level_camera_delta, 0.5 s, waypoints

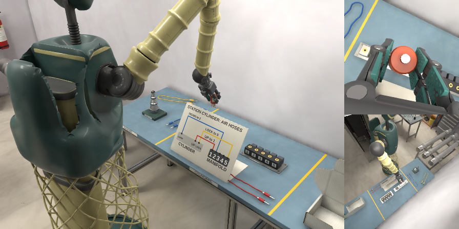R 216 808 1569, 38 80 46, 78 -2 -62, 39. Base. Camera 1099, -2 50 86, 100 3 0

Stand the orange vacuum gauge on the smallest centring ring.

R374499655500474500489 B500500500
